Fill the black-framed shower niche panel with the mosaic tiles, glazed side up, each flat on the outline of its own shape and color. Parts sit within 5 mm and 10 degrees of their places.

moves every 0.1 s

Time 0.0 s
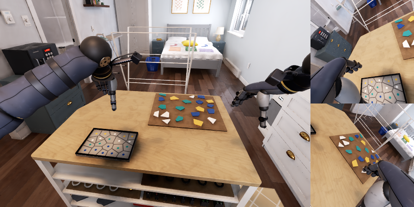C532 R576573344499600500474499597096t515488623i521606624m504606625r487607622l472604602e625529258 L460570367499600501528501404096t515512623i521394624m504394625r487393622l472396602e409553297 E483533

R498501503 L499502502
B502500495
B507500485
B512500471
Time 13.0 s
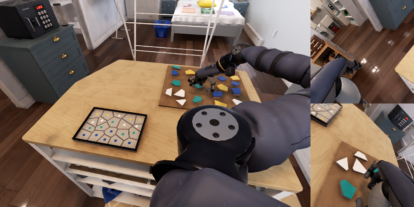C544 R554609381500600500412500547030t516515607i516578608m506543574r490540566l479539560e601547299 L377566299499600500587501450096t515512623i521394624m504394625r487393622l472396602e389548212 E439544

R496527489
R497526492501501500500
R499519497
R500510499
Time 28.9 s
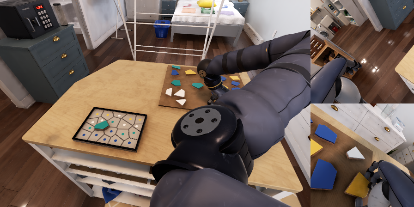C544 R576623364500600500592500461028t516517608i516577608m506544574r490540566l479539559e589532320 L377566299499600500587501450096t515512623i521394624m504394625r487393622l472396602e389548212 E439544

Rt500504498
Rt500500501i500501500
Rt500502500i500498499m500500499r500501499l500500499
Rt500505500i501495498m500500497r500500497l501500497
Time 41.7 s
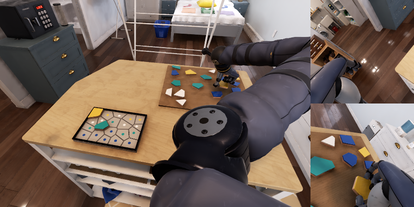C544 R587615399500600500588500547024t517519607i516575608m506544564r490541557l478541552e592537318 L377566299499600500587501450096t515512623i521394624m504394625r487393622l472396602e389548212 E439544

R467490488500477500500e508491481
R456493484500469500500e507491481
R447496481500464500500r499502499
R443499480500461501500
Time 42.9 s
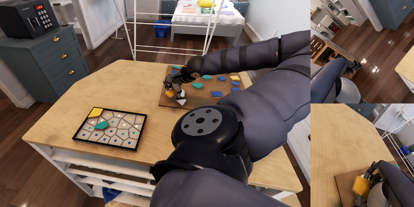C544 R517612376501600500444500583025t517519607i516575608m506545563r490543556l478542551e591530315 L377566299499600500587501450096t515512623i521394624m504394625r487393622l472396602e389548212 E439544

R442501480499461501500e480496529
R442502480500460501500e479505532
R442502481500460501500e479519535
R442501481499461501500
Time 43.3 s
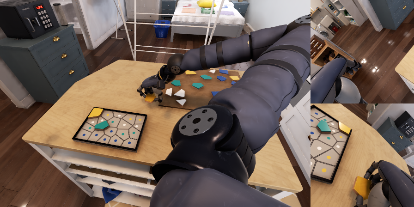C544 R492612368501600500407501538025t517519607i516575608m506545563r490543556l478542551e583533329 L377566299499600500587501450096t515512623i521394624m504394625r487393622l472396602e389548212 E439544

R442501480499461501500
R442501480500460501500
R442501480500460501500
R444502481500462500500
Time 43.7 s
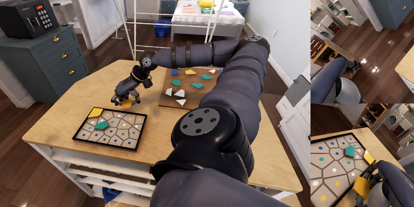C544 R467612360500600500402500480025t517519607i516575608m506545563r490543556l478542551e568549347 L377566299499600500587501450096t515512623i521394624m504394625r487393622l472396602e389548212 E439544

R449504482500465500500
R458505485500471501500
R468505489500478501500
R481506493500487501500
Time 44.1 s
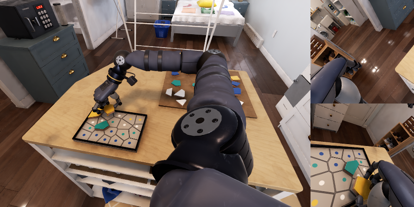C544 R450614355500600500417500444025t517519607i516575608m506545563r490543556l478542551e547563357 L377566299499600500587501450096t515512623i521394624m504394625r487393622l472396602e389548212 E439544

R491507496500494500500
R498508499501498500500
R500508500
R500506500
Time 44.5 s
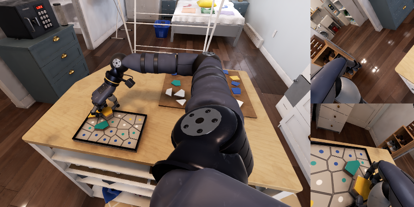C544 R449617354500600500419500441025t517519607i516575608m506545563r490543556l478542551e544566358 L377566299499600500587501450096t515512623i521394624m504394625r487393622l472396602e389548212 E439544

hold
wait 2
R501502499
R501504499500499500500
R500506499
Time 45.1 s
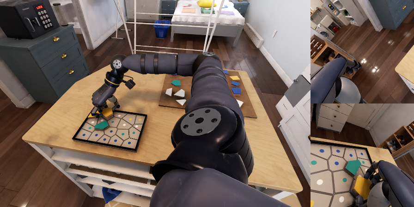C544 R449618354500600500420500441025t517519607i516575608m506545563r490543556l478542551e544566358 L377566299499600500587501450096t515512623i521394624m504394625r487393622l472396602e389548212 E439544

R500506500
R500505501
R499504501t499507498
hold
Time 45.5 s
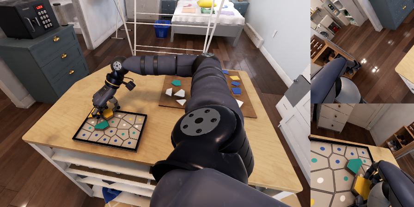C544 R449620354500600500420500440025t517519607i516575608m506545563r490543556l478542551e543567358 L377566299499600500587501450096t515512623i521394624m504394625r487393622l472396602e389548212 E439544

R499503501t499506499i501494498
Rt500502500i500498500
Rt500499500i500501500
Rt500498500i500502500
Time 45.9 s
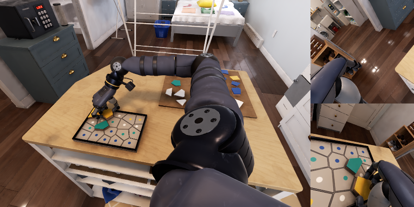C544 R449621355500600500420500440026t516519607i516575608m506545563r490543556l478542551e543567358 L377566299499600500587501450096t515512623i521394624m504394625r487393622l472396602e389548212 E439544

Rt500498501i500503500
Rm500500501r500499501l500500501
Rt500499500m500499505r500498504l500498504
Rm500499506r500499504l500499503
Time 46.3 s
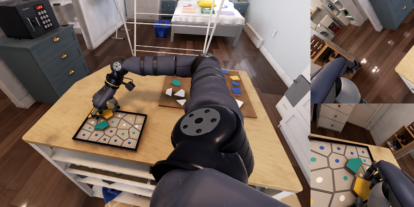C544 R449620355500600500420500440029t516517607i516578608m506544564r490542557l478541552e543567358 L377566299499600500587501450096t515512623i521394624m504394625r487393622l472396602e389548212 E439544

R500500500m500499505r500500503l500500503
R500494500t500499500m500500505r500500503l500500503
R499486501m500500504r500500503l501500502
R495478509m500500504l501498503
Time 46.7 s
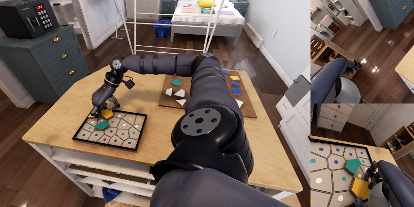C544 R448617355500600500420500440029t516516607i516578608m506544572r490542562l478541556e543566358 L377566299499600500587501450096t515512623i521394624m504394625r487393622l472396602e389548212 E439544

R492474515r500500502l501499503
R494483511r500500502l501499503
R497495504
Rr500499501
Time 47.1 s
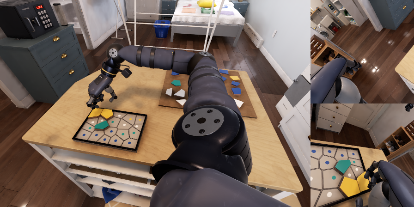C544 R446610359500600500420500440029t516516607i516578608m506543574r490542564l479539559e540566359 L377566299499600500587501450096t515512623i521394624m504394625r487393622l472396602e389548212 E439544

Rr500499501
R501501500t500503500i500496500r500499502
R505501502500502500500t500504499r500499501
R511501505500504500500i500495500
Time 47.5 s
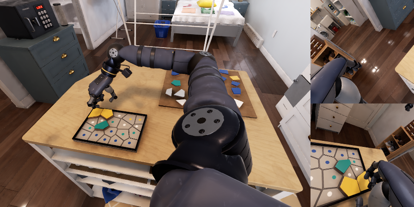C544 R447610360500600500419500441026t516518607i516575608m506543574r490540566l479539560e541566358 L377566299499600500587501450096t515512623i521394624m504394625r487393622l472396602e389548212 E439544

R522500511500507500500t501505500i501495500
R532500516500510500500
R543500521500514500500
R550500525499517500500t500498500
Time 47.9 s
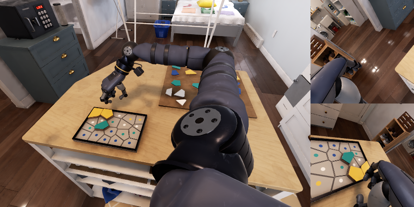C544 R460610366500600500411500454019t517523607i517570608m506543574r490540566l479539560e554559354 L377566299499600500587501450096t515512623i521394624m504394625r487393622l472396602e389548212 E439544

R554500527499518500500t499500499i500497499m500500499r500500499l500500499
R554500527500518500500t500499500i500500499m500500501r500500501l500499500e541472475
R554500527500518500500t500503499i500498499m500500499r500500499l500500499
R554500527500518500500t501501500i500502501m500500501r500500501l500500501
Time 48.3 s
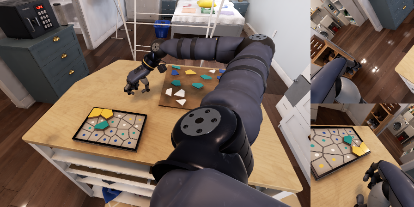C544 R484609378499600500402499480018t517522606i517569607m506543574r490540566l479539559e572547344 L377566299499600500587501450096t515512623i521394624m504394625r487393622l472396602e389548212 E439544

R554501527500518499500t500501500
R554501527500518499500
R552502526500517500500
R548503524500516500500
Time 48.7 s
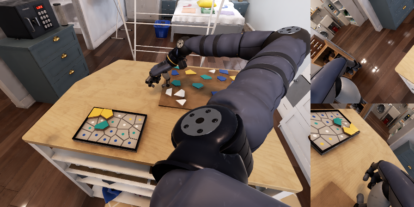C544 R507609389500600500400500506018t517523606i517570608m506543574r490540566l478539560e581540334 L377566299499600500587501450096t515512623i521394624m504394625r487393622l472396602e389548212 E439544

R539503520500513500500
R529504515500510499500
R518504509501506499500
R509504505500503500500
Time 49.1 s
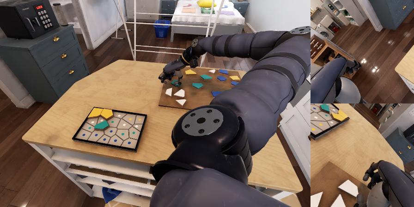C544 R521610395500600500402500522018t517523606i517571608m506543574r490540567l478539560e584539330 L377566299499600500587501450096t515512623i521394624m504394625r487393622l472396602e389548212 E439544

R503503502500501500500
hold
hold
hold
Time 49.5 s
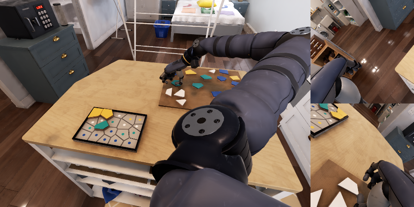C544 R521611396500600500403500523018t517523606i517571608m506543574r490540567l478539560e584539330 L377566299499600500587501450096t515512623i521394624m504394625r487393622l472396602e389548212 E439544

R494511491
R490521484
R492523488
R497521496
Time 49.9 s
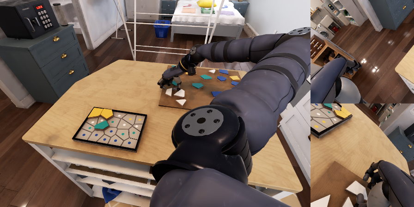C544 R519617392500600500403500523018t517523606i517571608m506543574r490540567l478539560e584539330 L377566299499600500587501450096t515512623i521394624m504394625r487393622l472396602e389548212 E439544

R500516500
R501511500
R500506500
hold
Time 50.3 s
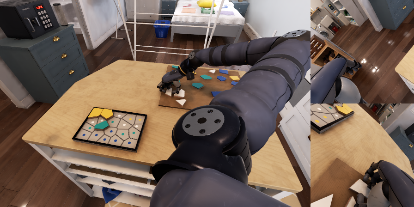C544 R518622392500600500403500523018t516524606i517571608m506543574r490540567l478539560e584541332 L377566299499600500587501450096t515512623i521394624m504394625r487393622l472396602e389548212 E439544

hold
Rt501504501i500495500
hold
Ri500495500
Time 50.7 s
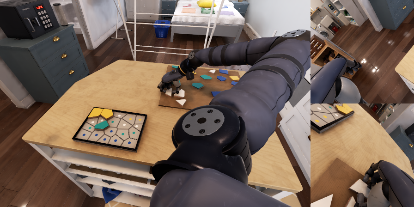C544 R518622392500600500403500523014t516525607i517567608m506543574r490540567l478539560e584541332 L377566299499600500587501450096t515512623i521394624m504394625r487393622l472396602e389548212 E439544

Rt501503500
Rt501501499i501497498m500500499r500500499l501500499
Rt501502499i501496498m500500497r500500497l501500498
Rl501500497
Rt501503499i501495498m500500497r500500497
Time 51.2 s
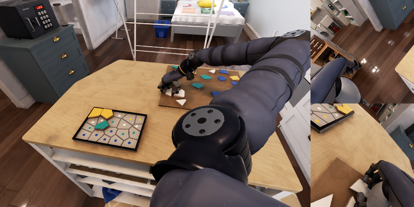C544 R518622392500600500403500523013t517526606i518566608m506543572r490540564l479539558e584541332 L377566299499600500587501450096t515512623i521394624m504394625r487393622l472396602e389548212 E439544

Rm500500497r500500497l500500498
Rr500501498l500501498
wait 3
R500503499
R500497499
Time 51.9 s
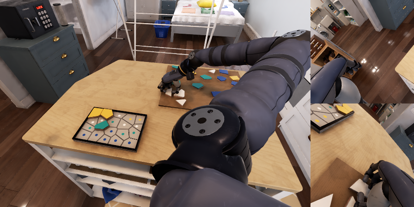C544 R518622392500600500403500523013t517527606i518566608m506543569r490541561l479540555e584541332 L377566299499600500587501450096t515512623i521394624m504394625r487393622l472396602e389548212 E439544

R499489499
R496484497500497500500t500503498m500500499r500501499l500500499
R491485492500492500500
R481488487500485500500t500505498i501494498m500501498r500501498l500501498
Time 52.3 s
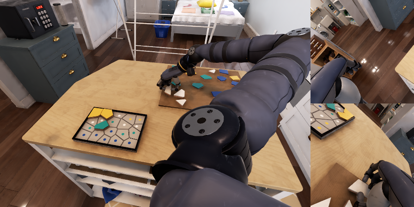C544 R516616390500600500401500517013t518527607i518566608m506543568r490542561l479540555e584540330 L377566299499600500587501450096t515512623i521394624m504394625r487393622l472396602e389548212 E439544

R471491481500478500500
R461494474500471500500t500507497i501492497m500500497r500501497l500501498
R454497469500465500500
R452499467500462500500i501491496m500500497r500501498l500501498
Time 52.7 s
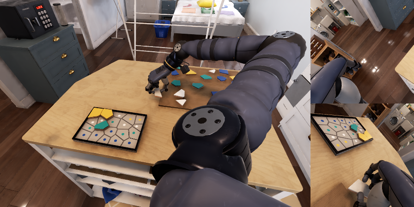C544 R500613380500600500403500476013t518527607i518566608m506544565r490543558l478541552e578544338 L377566299499600500587501450096t515512623i521394624m504394625r487393622l472396602e389548212 E439544

R451500467499462500500
R451501467499463500500
R452502468500463501500
R454502469500464501500
